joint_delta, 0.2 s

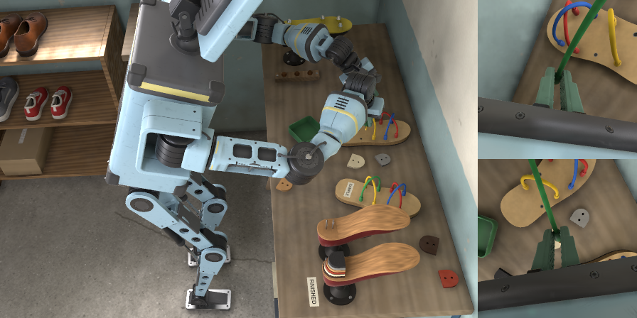R joints 94 8 -70 70 -117 82 -9, 605 19 163, 23 21 -95, 90 -42 13, 10. L joints 76 34 -56 88 -136 66 -35, 656 183 126, 58 -20 -79, -81 -23 -54, 10. Torso joints 451. Base. Camera 261 -1198 1440, -4 65 -76, 100 -2 -7

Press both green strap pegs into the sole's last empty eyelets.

R500500500500500500500490 L500500500500500500500490 B500500500
